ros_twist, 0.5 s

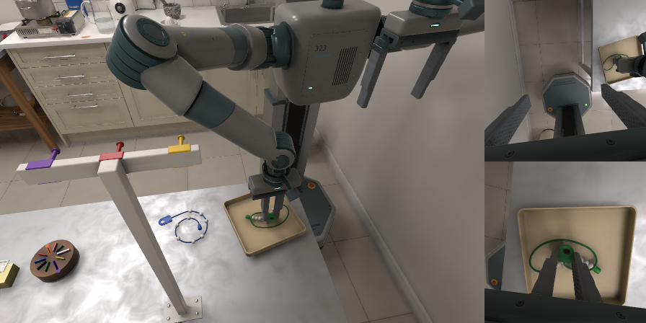R 438 -298 29, 0 0 -100, -2 -100 0, 24. L 440 -47 390, 0 0 -100, 0 -100 0, 128. Camera 852 -491 695, -69 18 -70, 26 97 -1

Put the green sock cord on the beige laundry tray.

right_twist: {linear: {x: 0.004, y: 0.002, z: -0.005}, angular: {x: 0.00, y: 0.00, z: 0.00}}
right_gripper: {position: 0.000}
left_twist: {linear: {x: -0.001, y: 0.001, z: 0.000}, angular: {x: 0.00, y: 0.00, z: 0.00}}
left_gripper: {position: 0.128}
